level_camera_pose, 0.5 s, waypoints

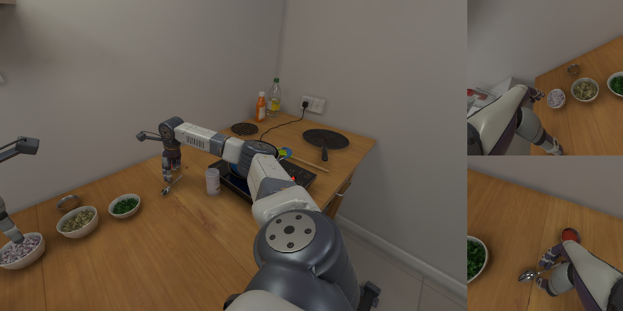R -266 497 592, 3 88 -47, -41 44 80, 20, tips 15 28 124, 24 63 126, 7 64 125, -10 40 66, -21 40 59. L -469 332 245, 0 100 0, 89 0 -45, 96, tips 15 12 123, 21 -106 124, 4 -106 125, -13 -107 122, -28 -104 102. Base. Head -63 33. Camera 1343, 0 55 84, 100 0 0
R434624398503588453459544580020t500500500i500500500m500500500r500500500l500500500 L383583311500600500589500455096t500500500i500500500m500500500r500500500l500500500 B500500500 E500500

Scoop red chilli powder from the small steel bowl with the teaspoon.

R435624399503594467427525564018t500502500i500500499l500499500
